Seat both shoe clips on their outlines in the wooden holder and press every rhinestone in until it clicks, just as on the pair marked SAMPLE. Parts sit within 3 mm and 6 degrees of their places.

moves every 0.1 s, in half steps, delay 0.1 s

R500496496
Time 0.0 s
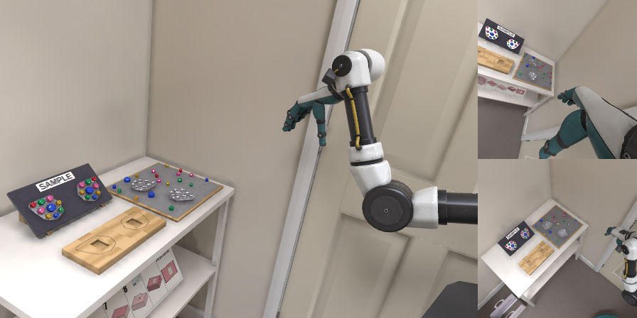C523 R553565463500600500433500574096t515488623i521606624m504606625r487607622l472604602e592579405

R500492496
R501482497e503486501
R501468497e506470499
R501452497e507454497
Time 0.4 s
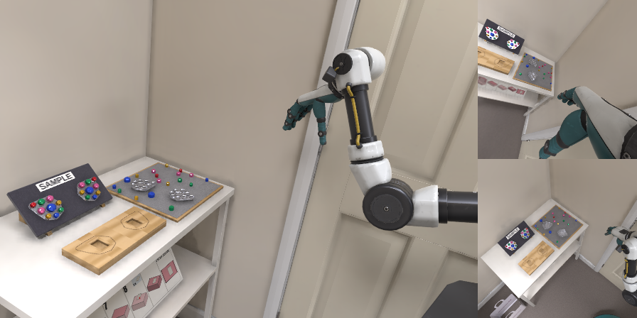C523 R553563463500600500433500574096t515488623i521606624m504606625r487607622l472604602e591578406

R500446496e507448497
R500442496e506444499
R500444496e506446499
R499448498e505450498
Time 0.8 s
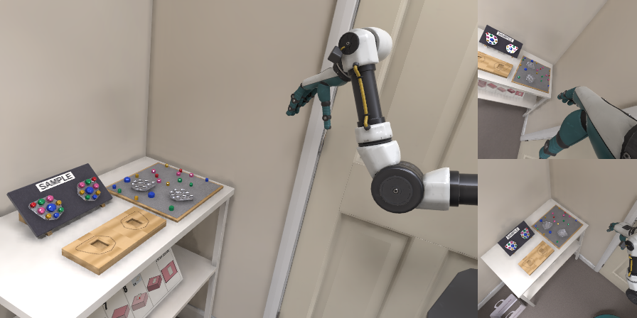C523 R553553462500600500433500574096t515488623i521606624m504606625r487607622l472604602e593568405

R499454498e507454497
R498456496e507454497
R498454496e505454496
R498454496e505456498
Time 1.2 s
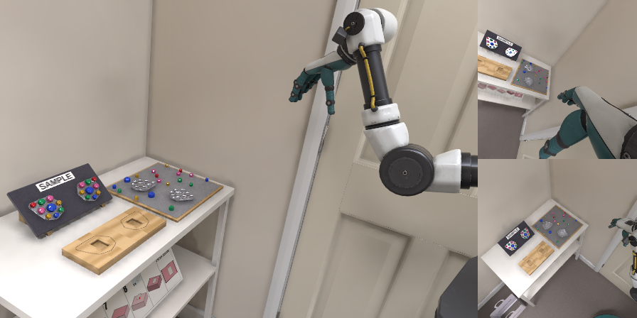C523 R553543463500600500433500574096t515488623i521606624m504606625r487607622l472604602e594557405

R501456497e505458498
R501458497e505458498
R499456498e505456498
R498454496e504454498
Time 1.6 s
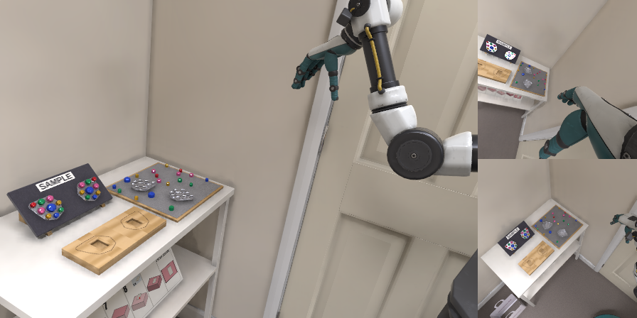C523 R553534463500600500433500574096t515488623i521606624m504606625r487607622l472604602e595548404

R498454496e504456498
R500456496e504458498
R501464497e504462498
R501472497e505470496
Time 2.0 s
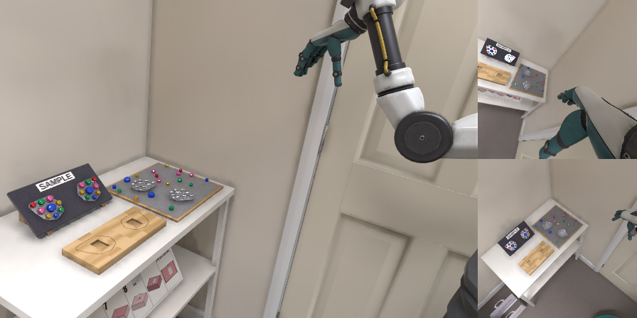C523 R553526463500600500433500574096t515488623i521606624m504606625r487607622l472604602e595539404

R499484498
R498494496
hold
hold
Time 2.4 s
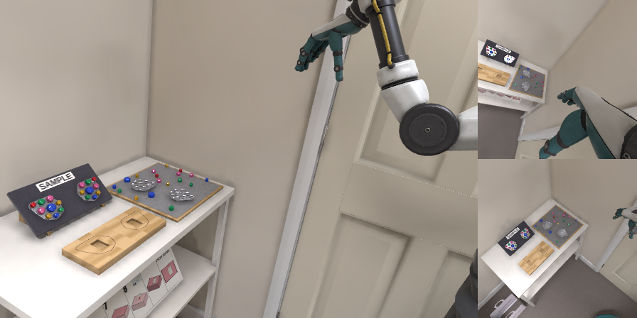C523 R553524463500600500433500574096t515488623i521606624m504606625r487607622l472604602e596535403

hold
hold
B501500501
B504499506
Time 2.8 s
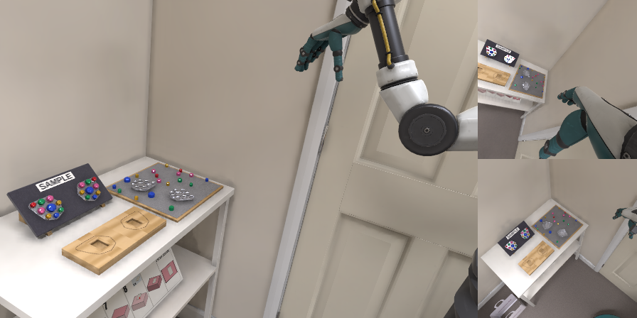C523 R553524463500600500433500574096t515488623i521606624m504606625r487607622l472604602e596535403

B508498513
B513497521
B519496528
B523495535
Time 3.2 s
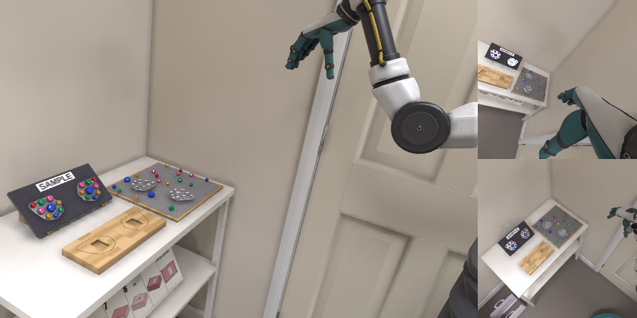C523 R545523462500600500429500571096t515488623i521606624m504606625r487607622l472604602e591535405

B527494542
B531493548
B535493553
B539493559
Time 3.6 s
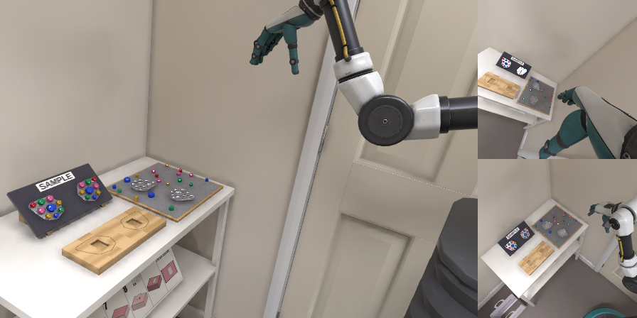C523 R522524461500600500421500561096t515488623i521606624m504606625r487607622l472604602e577535410

B541493562
B543492566
B545492569
B547491572
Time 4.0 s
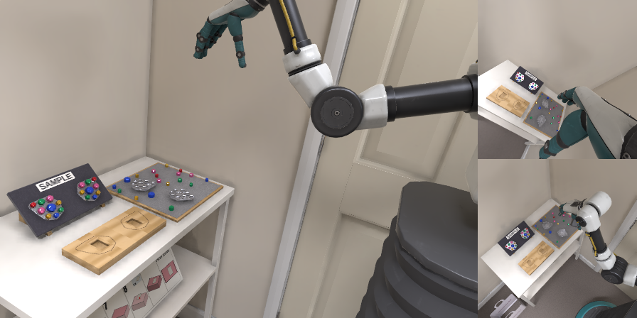C523 R488524453500600500410500545096t515488623i521606624m504606625r487607622l472604602e553535413

B547491573
B547492573
B548492573
B547491571
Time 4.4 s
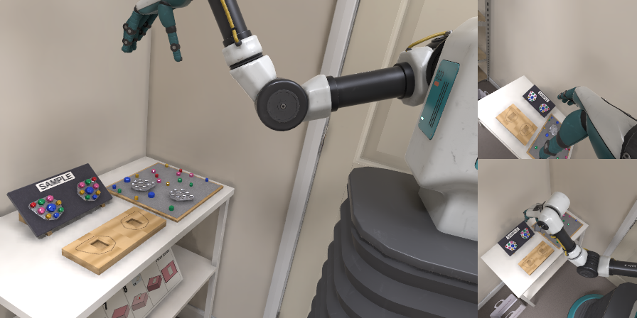C523 R453524436500600500403500524096t515488623i521606624m504606625r487607622l472604602e525535411

B545492569
B544492567
B541492563
B538493560
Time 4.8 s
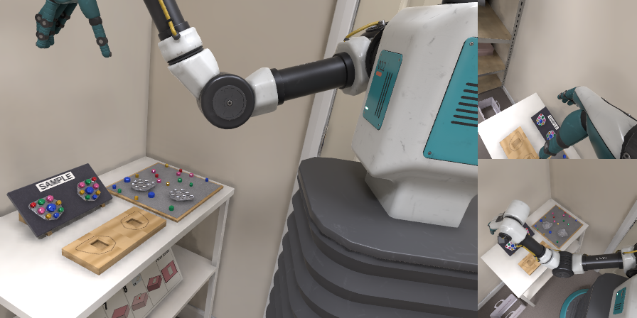C523 R424524414500600500400500503096t515488623i521606624m504606625r487607622l472604602e499535404

B536493556
B533493550
B529494543
B524495537
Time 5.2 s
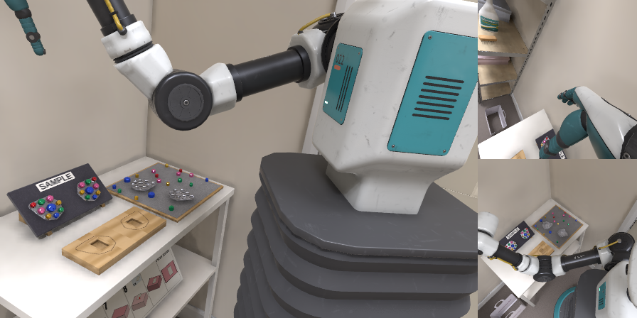C523 R405524392500600500401500487096t515488623i521606624m504606625r487607622l472604602e480535394

B519496530
B515497523
B510498516
B505499509
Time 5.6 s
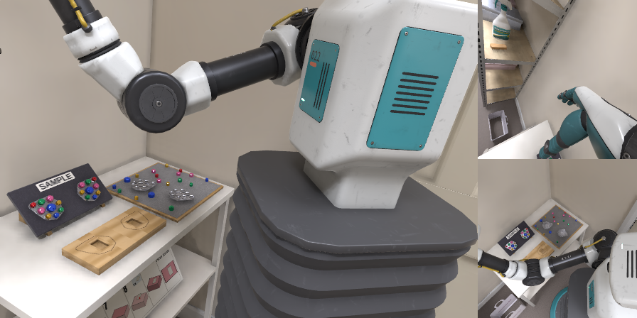C523 R397524380500600500402500479096t515488623i521606624m504606625r487607622l472604602e470535387

hold
hold
hold
hold
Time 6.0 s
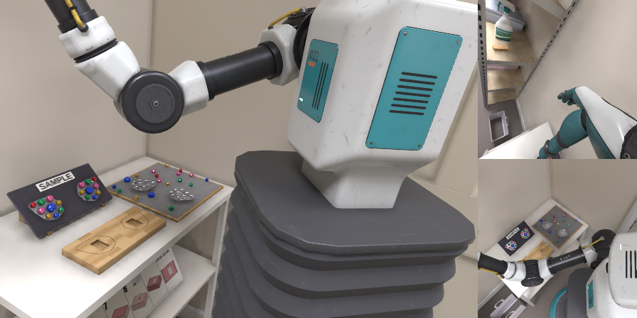C523 R396523378500600500403500478096t515488623i521606624m504606625r487607622l472604602e469535386

hold
hold
hold
hold
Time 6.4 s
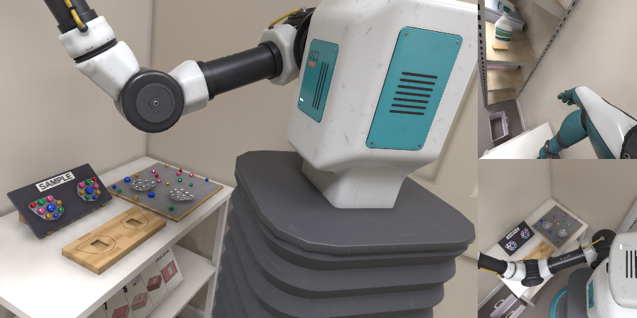C523 R396524378500600500403500478096t515488623i521606624m504606625r487607622l472604602e468535386

R508506507500502500500
R514518520500506500500
R520538539500512500500
R528554557500516500500
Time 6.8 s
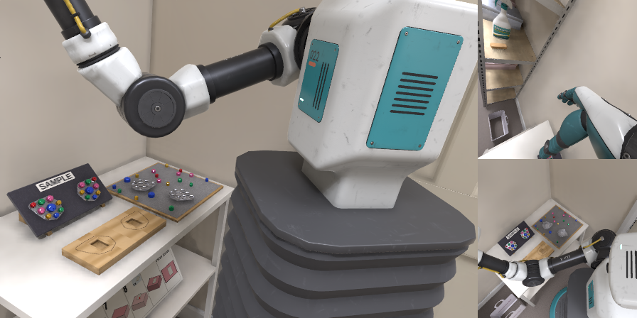C523 R397526380500600500402500479096t515488623i521606624m504606625r487607622l472604602e469537387

R537572576500520500500
R543586590500524500500
R547594599502526499500
R548598601502526499500
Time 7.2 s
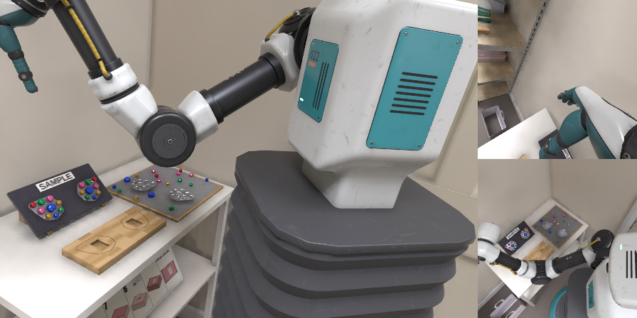C523 R403539394500600499400500493096t515488623i521606624m504606625r487607622l472604602e475552394

R549600603502528499500
R549600603500528500500
R549600603500528500500
R549598603500528500500
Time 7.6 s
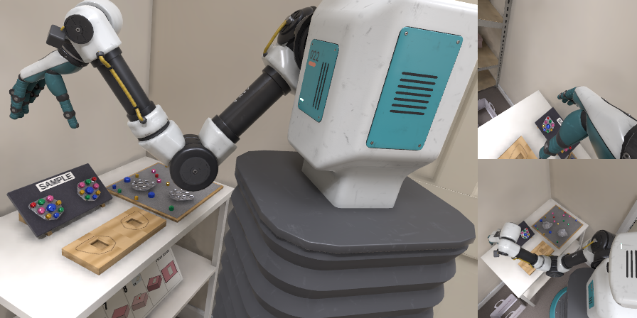C523 R412560415500600500401500511096t515488623i521606624m504606625r487607622l472604602e487571410

R549600603502528499500
R549600603502528499500
R549600603500528500500
R548596601500528500500
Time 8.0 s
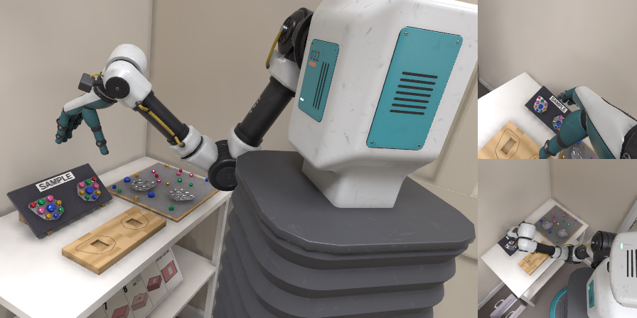C523 R422583439500600500405500533096t515488623i521606624m504606625r487607622l472604602e505582437

R545590594500526500500
R540582583501524502500
R532564565501518502500
R524548548500514500500
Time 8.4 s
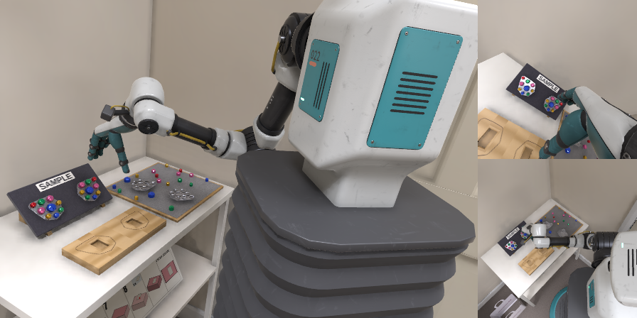C523 R430601458500600500412500548096t515488623i521606624m504606625r487607622l472604602e525579463

R513530529
R507516516502506499500
R502504505
hold
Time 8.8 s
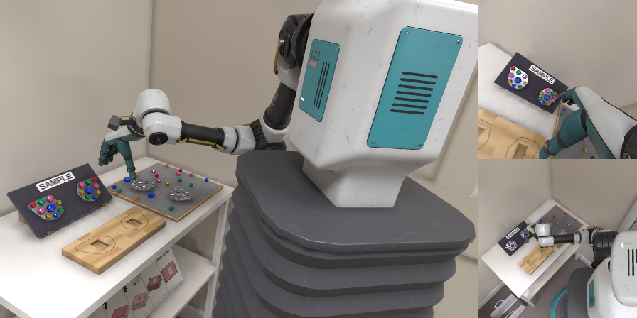C523 R433607464500600500415500553096t515488623i521606624m504606625r487607622l472604602e531575471

hold
R499498498
hold
Rm500499500
Ri498500500m500485500r500492501l500499501
Ri496500500m500453485r500462496l502480507
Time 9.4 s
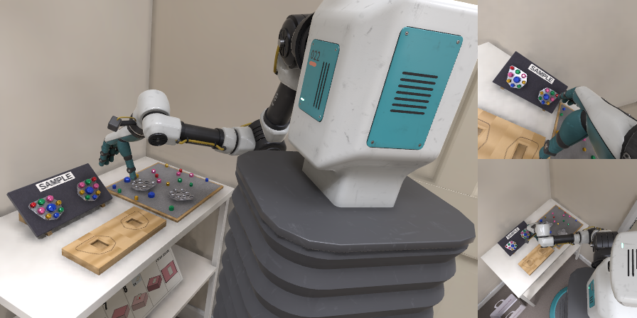C523 R433607464500600500416500553096t515488623i521606624m504605625r487606622l472604602e531575471

Ri495500500m501445465r502437471l505448498
Rm502460454r502448450l507438471
Ri498500500m502483465r502475452l505460452
Rr501496474l502487464
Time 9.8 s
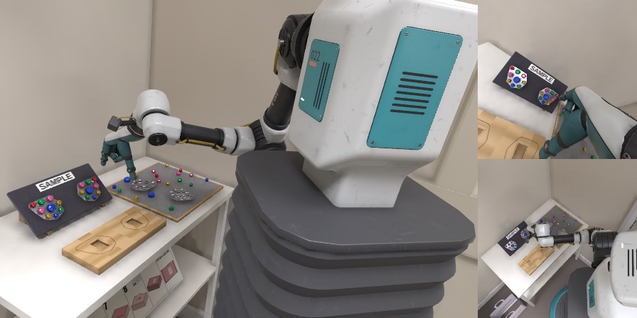C523 R433607464500600500416500553072t515488623i516604624m505546584r489541583l478542588e531575471

Rl500501483
hold
R505502502500502500500t500511501i500489501r500500499l500501497
R513508509500506500500
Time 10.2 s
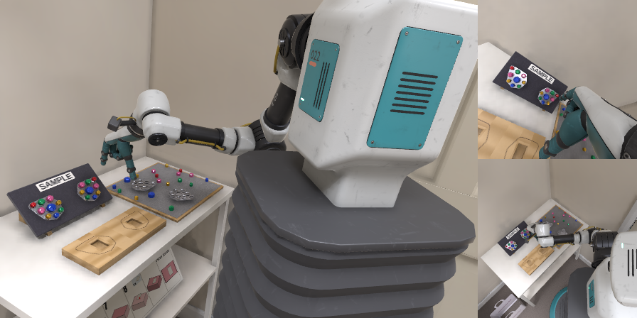C523 R433607464500600500416500554071t515488623i515605624m506543575r490540567l478539561e531575471

R529518524500514500500t500507501
R545528541500522500500t500505500i500496500
R565540556500530500500t500506501i500493501m500500499r500500499
R580552569500538500500t500503500i500498501
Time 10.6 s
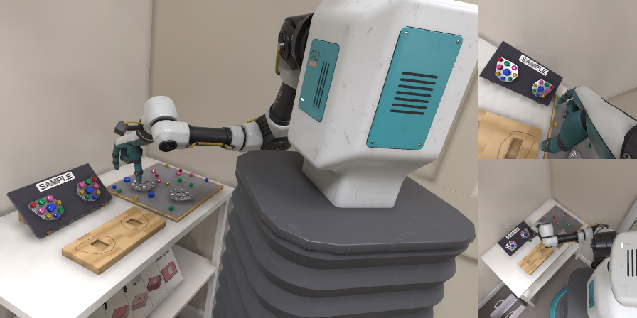C523 R440612470500600500422500563053t515500625i515593625m506543575r490540567l478539560e536571476

R589560580500544500500
R596564586500548500500
R593560583500548500500
R585556576500544500500
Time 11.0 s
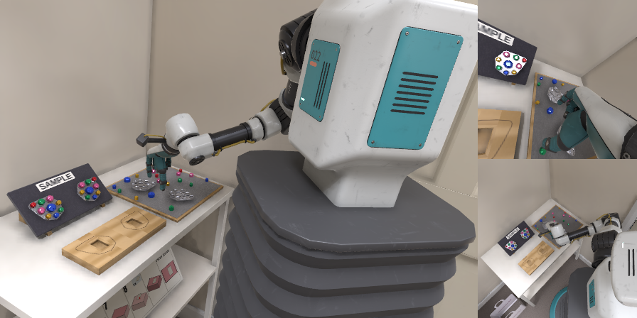C523 R455623485500600500441500581051t515502625i515592626m506543574r490540566l478539560e546559488

R571546564500536500500
R556532549502528499500
R536520532502520499500
R522514519502512499500
